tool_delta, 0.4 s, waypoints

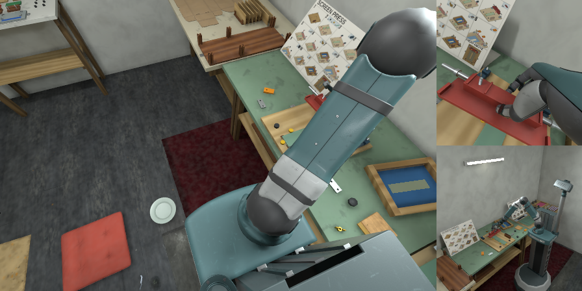R 468 651 552, -14 95 28, 90 0 44, 12, tips 17 29 124, 17 66 125, 7 45 63. Base. Camera 766, 0 86 50, 100 0 0

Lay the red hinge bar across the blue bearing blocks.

R501500501500500500488t504530488i503471488m500499500 B485500500
